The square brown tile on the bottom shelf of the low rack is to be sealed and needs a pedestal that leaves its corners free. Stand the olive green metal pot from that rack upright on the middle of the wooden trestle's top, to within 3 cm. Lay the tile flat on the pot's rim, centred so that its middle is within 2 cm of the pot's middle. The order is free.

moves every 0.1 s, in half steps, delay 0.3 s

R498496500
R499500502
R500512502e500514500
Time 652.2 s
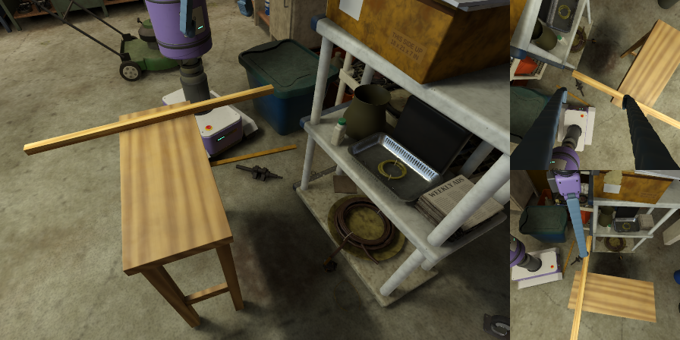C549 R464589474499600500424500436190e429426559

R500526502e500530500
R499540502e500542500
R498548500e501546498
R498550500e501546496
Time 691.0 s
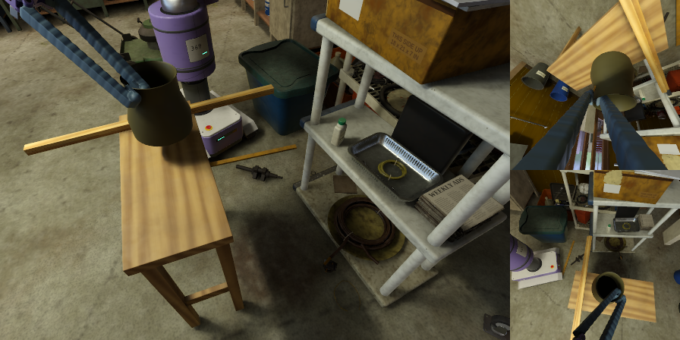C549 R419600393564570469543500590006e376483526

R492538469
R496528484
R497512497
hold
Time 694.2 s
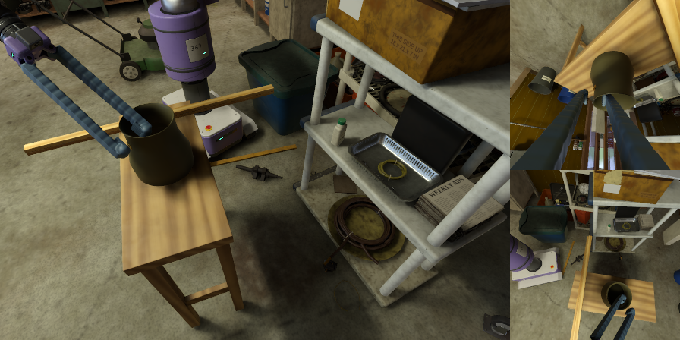C549 R415618377566567465550497586049e370504511

R484444535501492504500
R486446549501490506500
R490452566502486508500
R498466581502482508500
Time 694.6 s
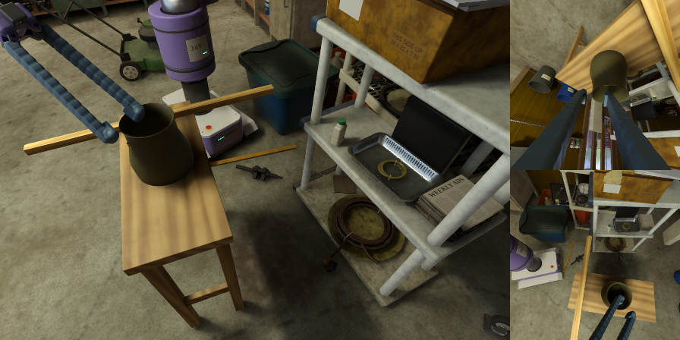C549 R412607381565568467547497588060e370499514

R505482594502480510500
R510496598504478509500
R519502598504478509500
R517512593504478509500
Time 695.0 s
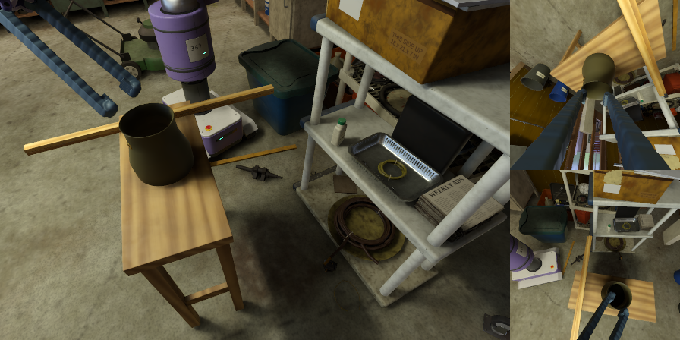C549 R410599396565571473538500592060e370489522

R519514590504478509500
R519522590504478509500
R522526596504478509500
R526530605505476511500
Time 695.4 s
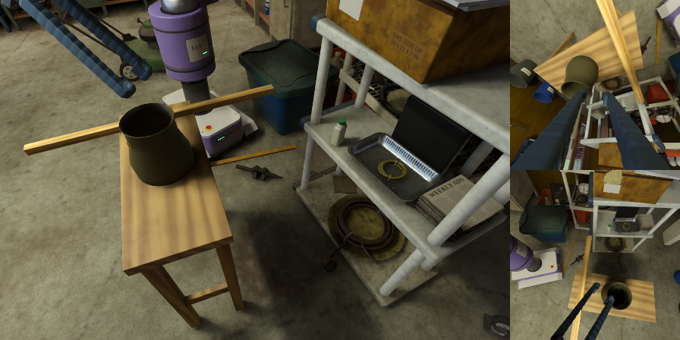C549 R414600417563576483525501597060e373479531

R528538613505474513500
R533544613503472514500
R530546612503472512500
R532550612503472512500
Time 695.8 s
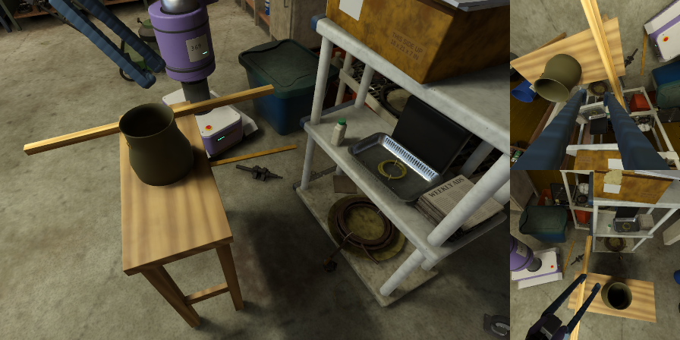C549 R418606435560580492511501599060e378472537

R531554608503474512500
R535558605501474514500
R534562603500472515500
R537566596499472513500
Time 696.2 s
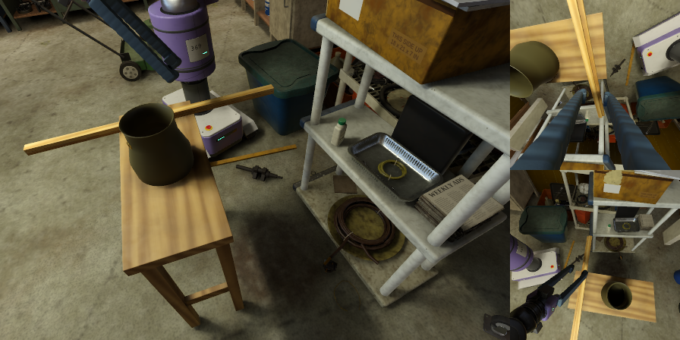C549 R426618462553585504490501599060e385466544

R536574594499474513500
R539578589499474513500
R540578585497474513500
R540584577497474511500
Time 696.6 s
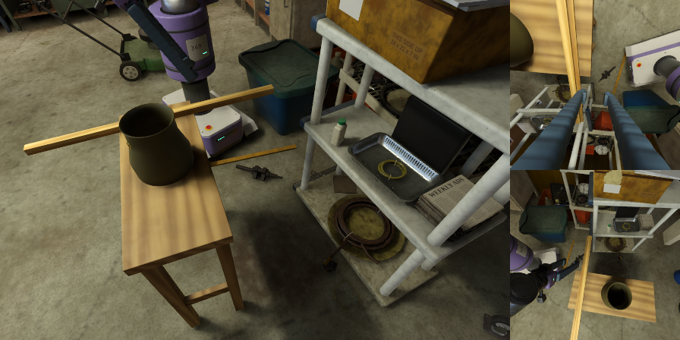C549 R433633484543590512470501596060e393462548

R541588572495472512500
R542596568495472512500
R545594563493474512500
R546598559491472513500
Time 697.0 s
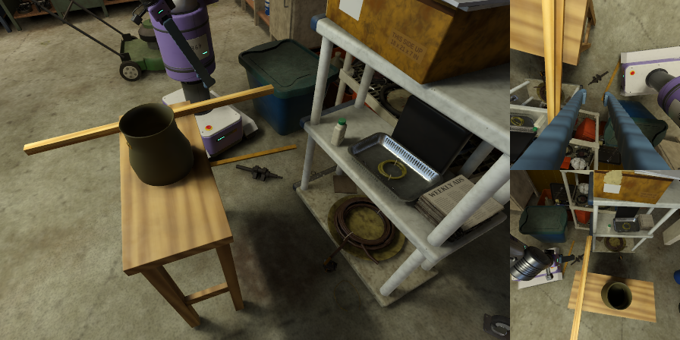C549 R441648499533593516455500589060e403463547

R547596554489472513500
R548598550487470514500
R551594545484470512500
R551590541483470513500
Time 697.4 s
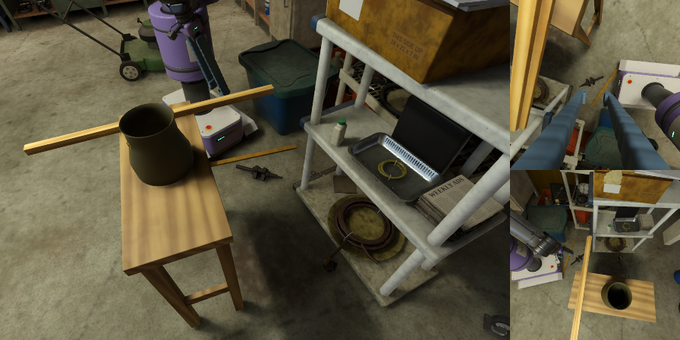C549 R452673514519597517435500576060e419470540

R550584535483470513500
R550578529482470511500
R553574524480470509500
R557566514479472507500
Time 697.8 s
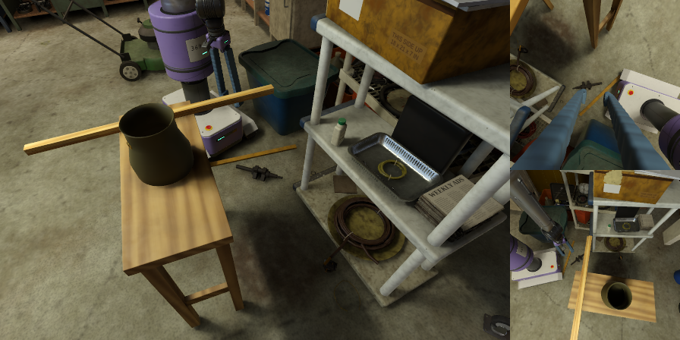C549 R463694524505600508419499559060e444481536

R562560509479472507500
R567560504481470507500
R569562505481468505500
R571560503480468503500
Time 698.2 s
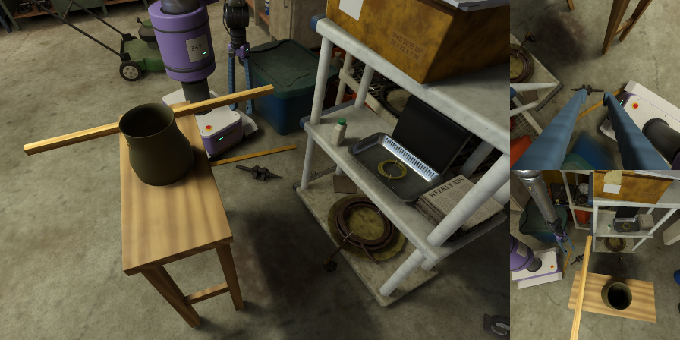C549 R474711529497600494408500540060e471495538

R575560502480468501500
R579560501481468499500
R584560499481468499500
R588562496483468496500
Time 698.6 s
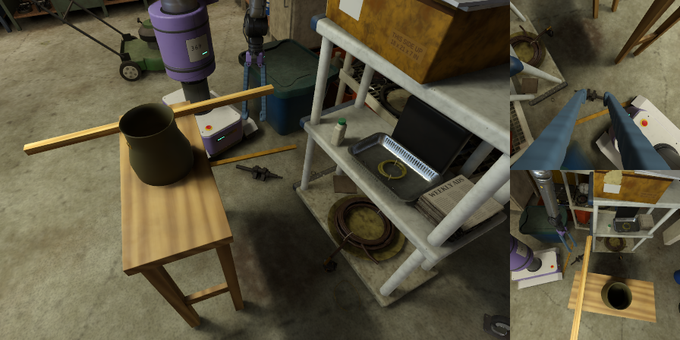C549 R489725530495598479402499517060e496511548

R589562494483466496500
R591560494482466494500
R596560495484464494500
R597562492486464493500
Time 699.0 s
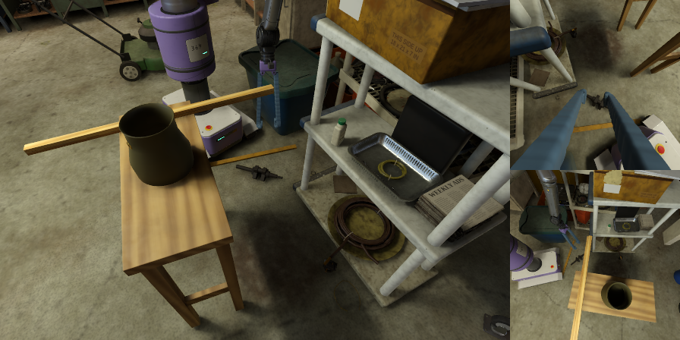C549 R507740530501594466400499494060e514530560

R598562490485466491500
R600560489485466491500
R600560489485464491500
R602560489487464489500
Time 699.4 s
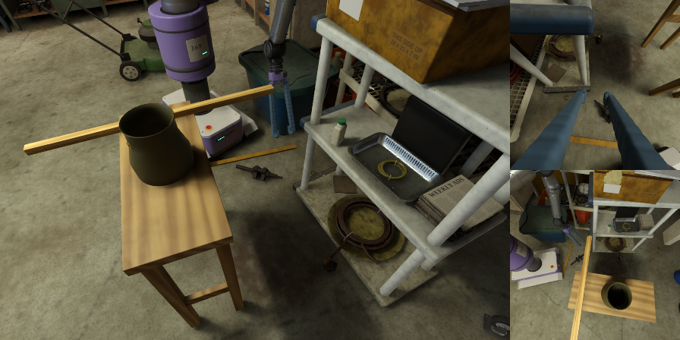C549 R525752529511590458404499472060e525549568

R603560491488464486500
R595556491489466488500
R586550491491468488500
R572542492493474489500
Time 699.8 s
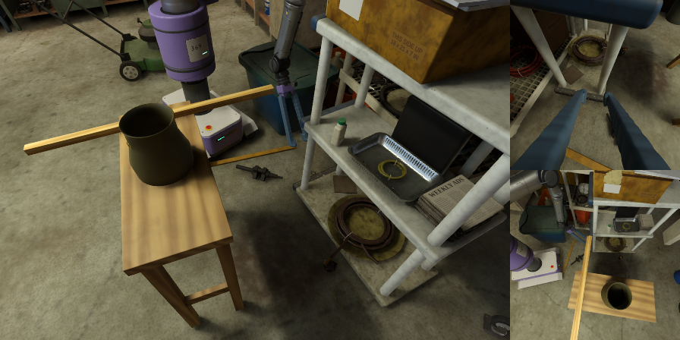C549 R550767527528584453416499446060e530568572

R558534492496478491500
R542522494496484493500
R527512493497488495500
R514504499499494496500
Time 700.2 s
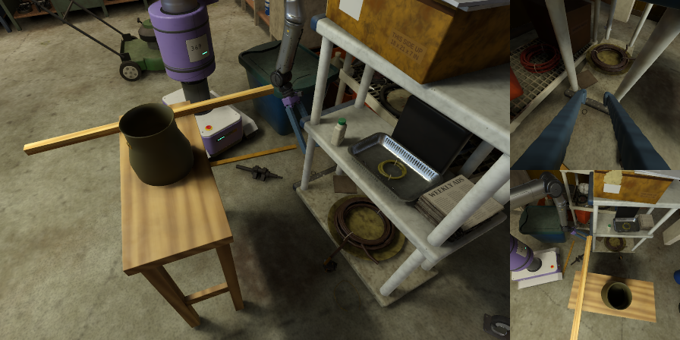C549 R568778525542579455428499430060e530585570

hold
R500496500
hold
R500498498
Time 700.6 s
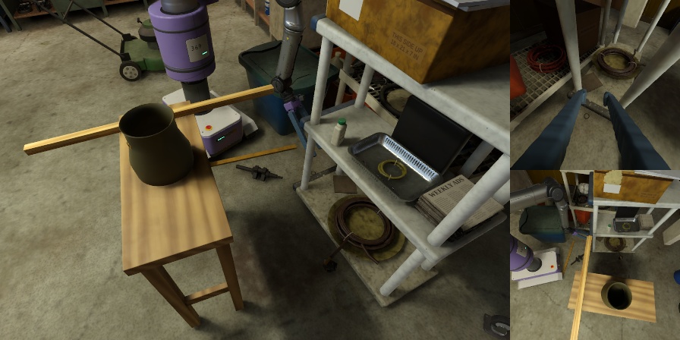C549 R573782525547577457433500426060e529592568

R506504492500498500500
R516514482500496498497
R526524471500494498500
R535534460500492498500
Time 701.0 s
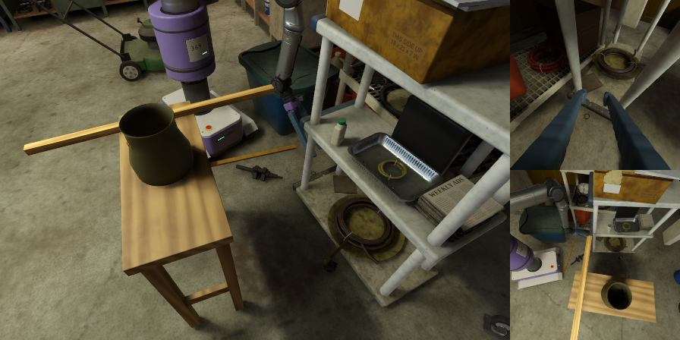C549 R573782524548577457433500426060e529592567

R545544448500490498497
R553550441497488497495
R557554440497488497500
R563554445500488498497
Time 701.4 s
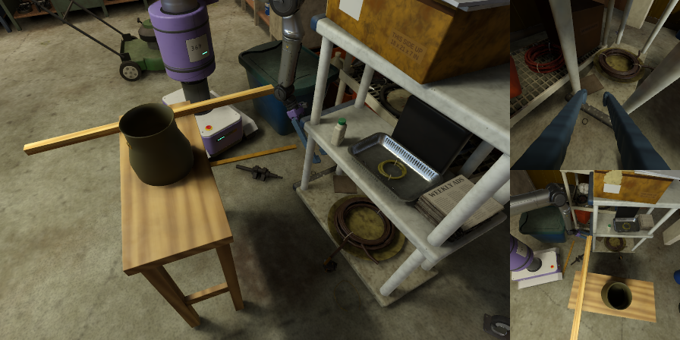C549 R578788518550576459436500423057e526598562

R564550451500488498500
R566548459499488496500
R568546466499488496500
R568544475500486498496
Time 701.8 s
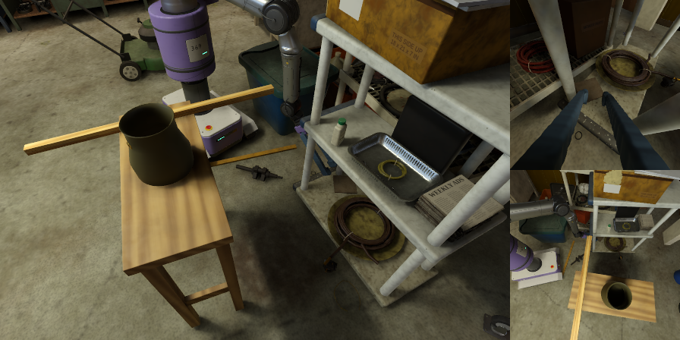C549 R593801504554576463444500417049e519613555

R563536480500486500500
R550530485502490500500
R535524491502492500500
R518518498
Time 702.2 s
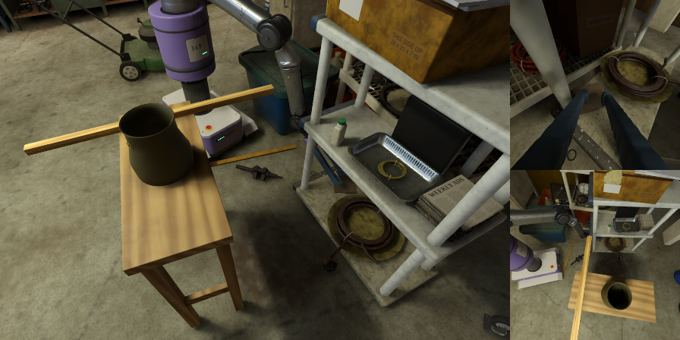C549 R607812498557576468451500413045e512630554

R508506500
hold
hold
hold
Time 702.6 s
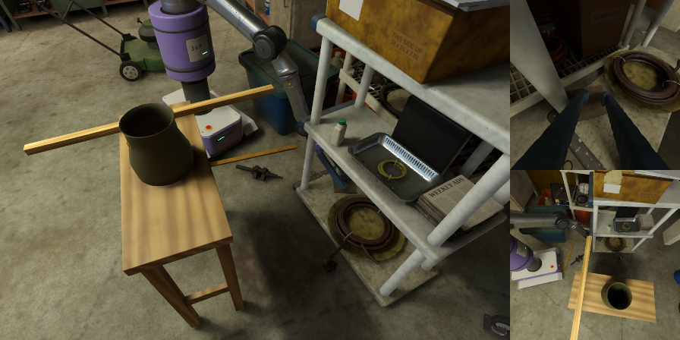C549 R613817496558577472456500410045e507642556

hold
R500498500
R500510500
R500520500500498500500
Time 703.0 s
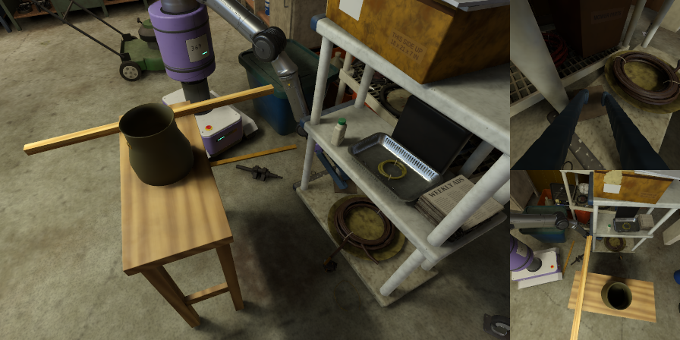C549 R613818496558576472456500410045e507643556

R498520500
R498514500
R495514503500500500497
R493512504500502500500
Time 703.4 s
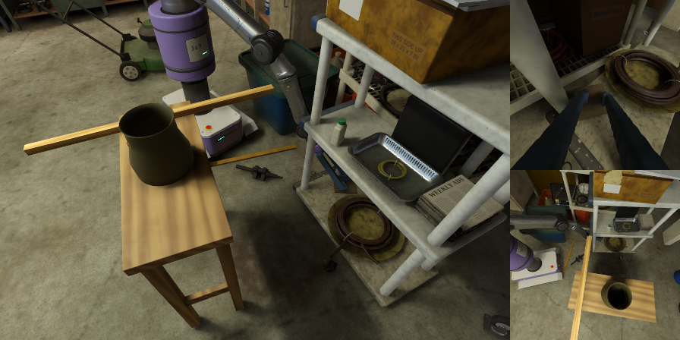C549 R614820495558576472456500410045e505646557

R489510505500506500500
R484510504500508500500
R484510502502510501500
R482508501502512501500
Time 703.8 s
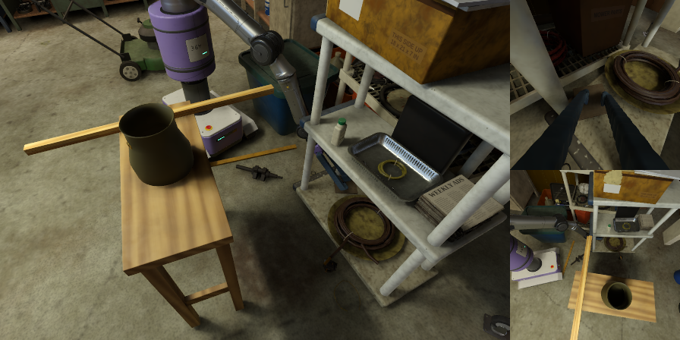C549 R614820495558576471456500410042e505648557

R482508501500514502500
R480510501500516502500
R478510501502520501500
R473510501502522501500
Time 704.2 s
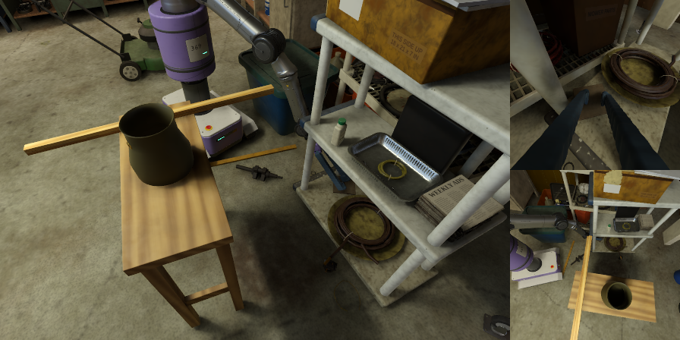C549 R611820495556576467449500414042e507646559

R473510499500522502500
R475510498500522502500
R475510498502524501500
R472510497502524501500
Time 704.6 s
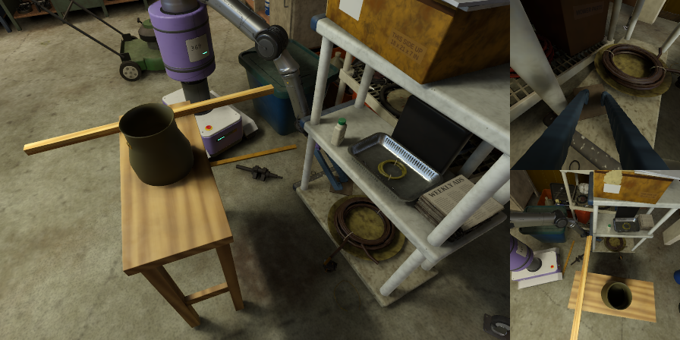C549 R607820494551576459438500422042e510644562

R470510497500526500500
R470510497500528500500
R470510497500526502500
R474510496502524501500
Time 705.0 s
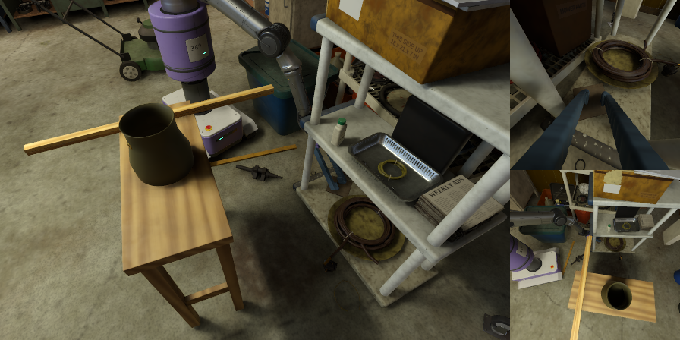C549 R603820493544576452426500433042e513643567

R474510494502522500500
R474510494500522500500
R477510498500520500500
R479510499500518500500
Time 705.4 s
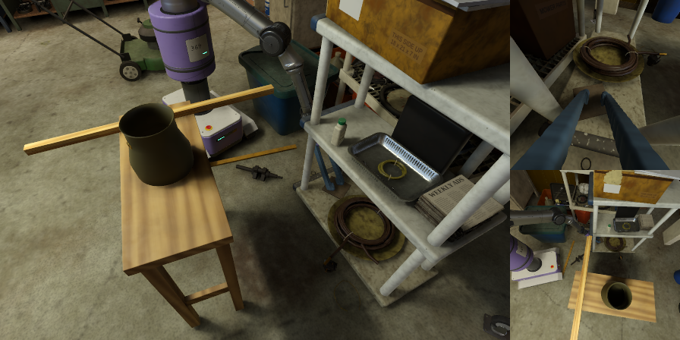C549 R599820491534576445415500447042e515645572

R481510497500516500500
R485510498500514500500
R485510498500512500500
R485510500500510500500
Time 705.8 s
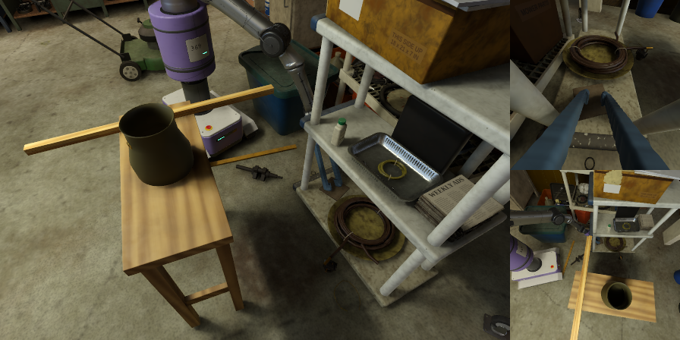C549 R596820490526576441409500459042e515647576

R487510499
hold
R492510502500502500500
hold
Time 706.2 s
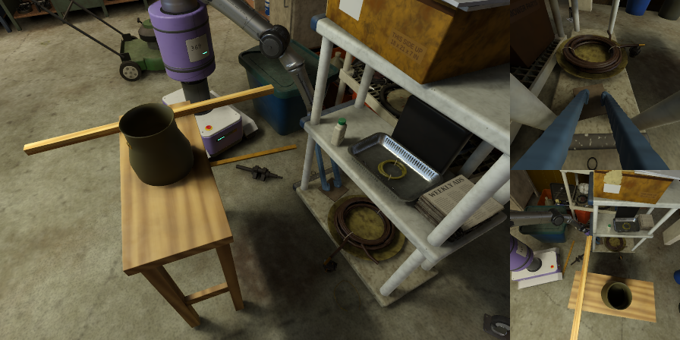C549 R594820489522576439406500466042e514650578

hold
R494500501
R494490501500498500500
R500488498500492498500
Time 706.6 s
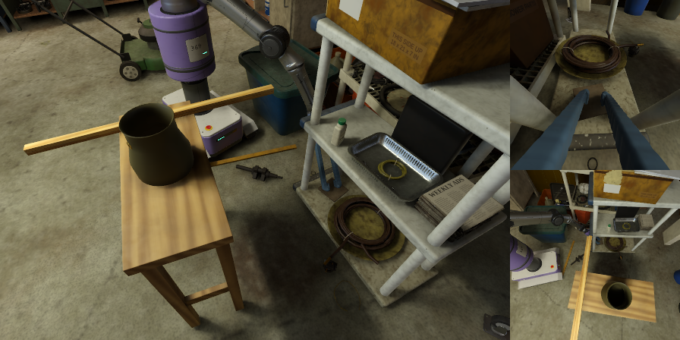C549 R594820489521576439405500467042e514651578

R507490496500486500500
R509496496500480500500
R511498495500476500540
R511500495500472500540
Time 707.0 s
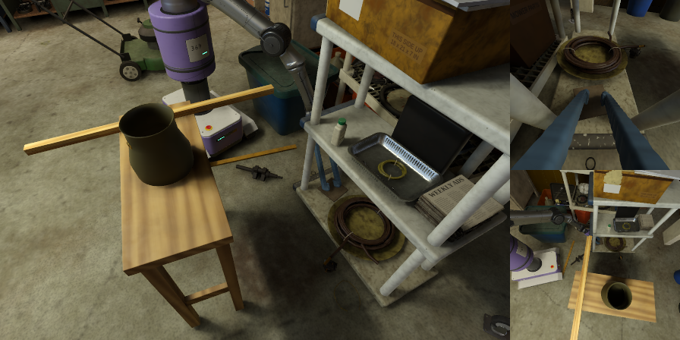C549 R593819489523576439406500465042e516647577

R516500496502472500540
R513498495502476500540
R512498497500482500540
R503498497500490500540
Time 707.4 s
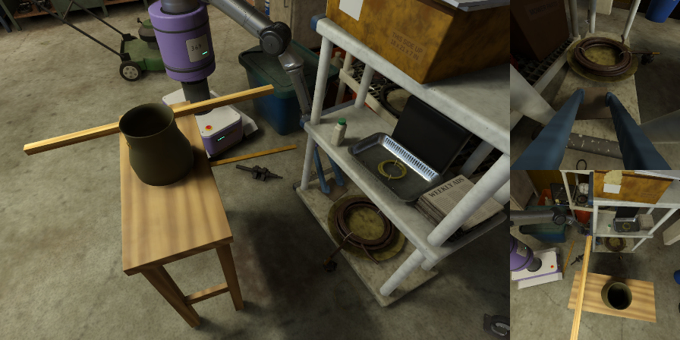C549 R596820488534576445415500447088e515644571

R500498500500496500518
hold
hold
R500498500
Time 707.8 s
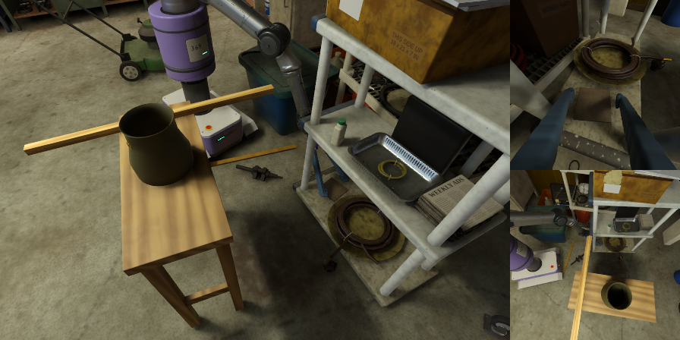C549 R598820487540576449421500438145e513643565

R500504500
R500510500
R500514500
R502512500500500498500
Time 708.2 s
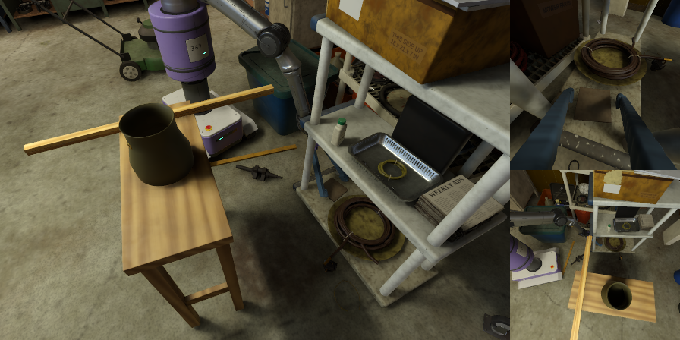C549 R598820487540576449422500438148e512643565

R498510500
R500506498
R500506498
R500504498500500500490
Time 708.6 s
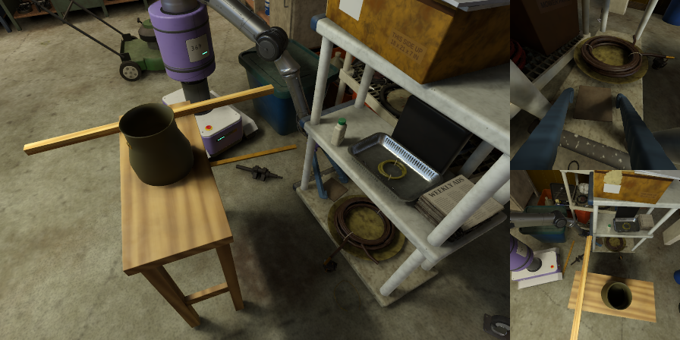C549 R598823487540576449421500438148e510647566

R500504498500500500490
R500504498500500498490
R500504498500500498490
R500504500500498498472
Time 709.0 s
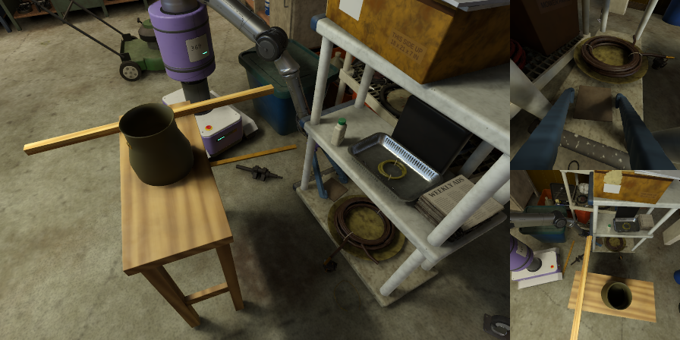C549 R598823487540576449421500438143e510647566

R502504500
R502504500
hold
hold
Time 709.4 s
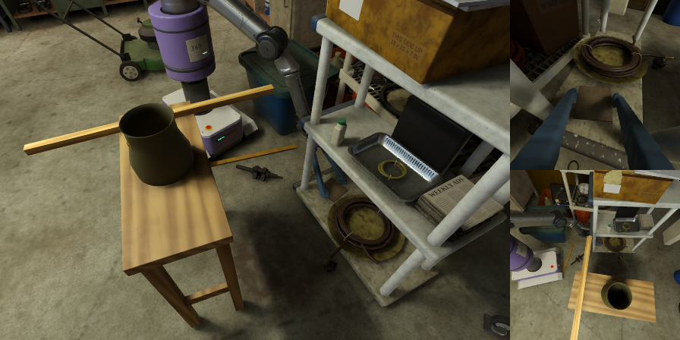C549 R598823487540576449422500438123e511647566

hold
R499490502
R497476503500502500500
R492460508
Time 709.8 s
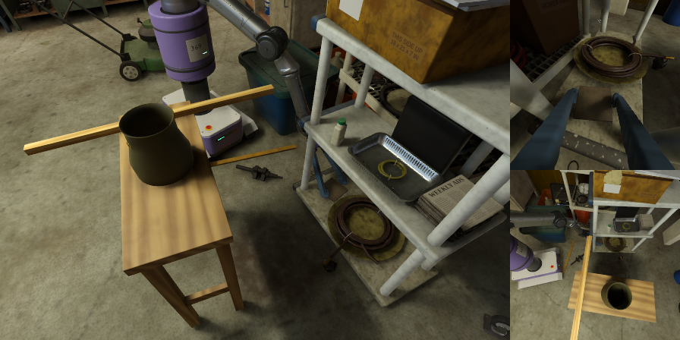C549 R598823487540576449422500438122e511647566

R487452514
R485458514500504502500
R486468512
R494480508
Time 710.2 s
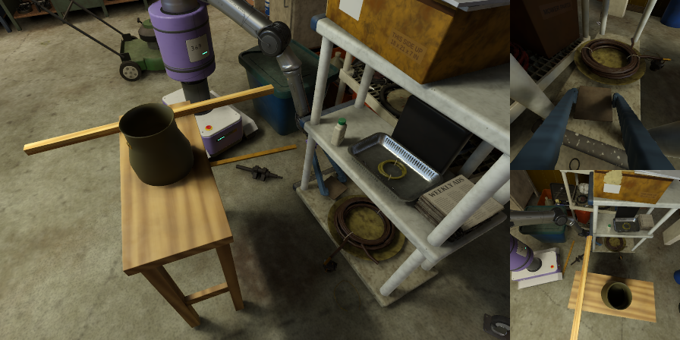C549 R597818489541576449421500438122e513641565

R497490503
hold
hold
R493484506500502500500
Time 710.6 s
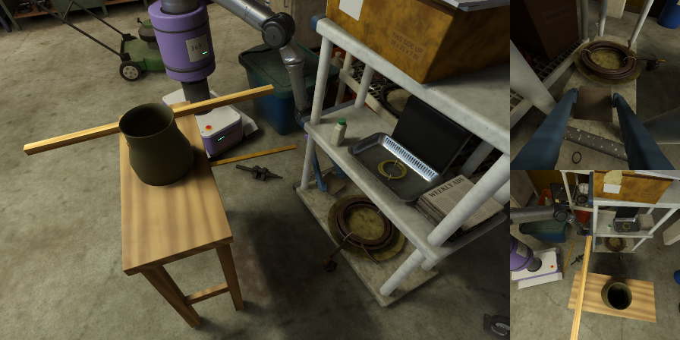C549 R594813491539576448420500439122e517632565

R487470514
R479456524500504500500
R473448532500506502500
R470440538500508502500
